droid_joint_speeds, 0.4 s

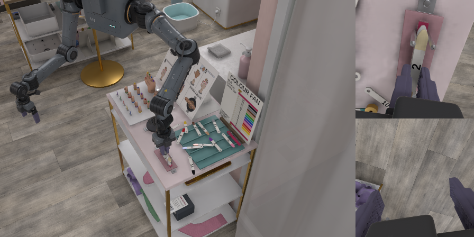R joints 16 0 2 76 -2 -92 0, 526 -261 697, 0 0 -100, 0 -100 0, 94. L joints 82 71 -102 72 -71 4 152, 444 588 835, 0 0 -100, 86 -50 0, 13. Torso joints 478. Base. Camera 1297 1164 2097, -60 -36 -71, -51 86 0

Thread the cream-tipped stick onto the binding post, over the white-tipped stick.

[0.00, 0.00, 0.00, 0.00, 0.00, 0.00, 0.00, 0.00, -0.12, -0.06, -0.02, -0.09, 0.14, 0.03, -0.01, 0.75, 0.000, 0.000, 0.000, 0.000]
